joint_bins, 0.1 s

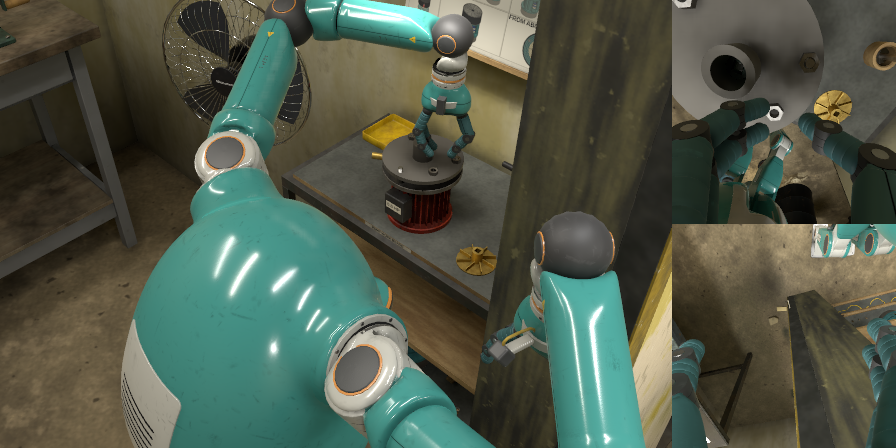R joints -46 97 114 134 -42 115 147, 182 -344 301, 0 0 -100, 0 100 0, 126, tips 0 -75 146, 12 74 147, -12 74 147. L joints 123 71 -86 102 -68 91 2, 475 200 213, -1 0 -100, 58 -82 -1, 23, tips 0 20 145, 12 -19 147, -12 -20 147. Torso joints 440. Base. Camera -272 -660 1024, 38 64 -66, 85 -53 -3

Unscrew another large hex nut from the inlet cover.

128 128 129 128 128 128 128 255 128 128 128 128 128 128 128 128 128 127 127 130 125 128 130 88 46 128 128 128 128 128 128 128 128 128 128 128 128 128
